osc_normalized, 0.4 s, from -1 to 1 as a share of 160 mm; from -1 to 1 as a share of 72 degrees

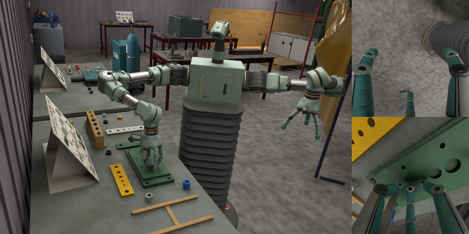R 438 -259 47, 7 5 -100, -86 51 -4, 13, tips 0 -14 145, 12 7 146, -12 8 146. L 290 403 228, 0 0 -100, 0 -100 0, 142, tips 0 82 147, 71 -41 147, -71 -41 147. Base. Camera 1469 -93 753, -91 -6 -41, -10 99 7

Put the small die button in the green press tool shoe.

[0.001, 0.003, 0.008, 0.001, -0.001, -0.029, 0.72, 0.000, -0.052, 0.014, 0.050, 0.030, 0.021, -0.055, 0.032, 0.020, 0.000, 0.000, 0.000, 0.000, 0.000, 0.000, -1.00, 0.000, 0.000, 0.000, 0.000, 0.000, 0.000, 0.000, 0.000, 0.000, 0.000, 0.000, 0.000]
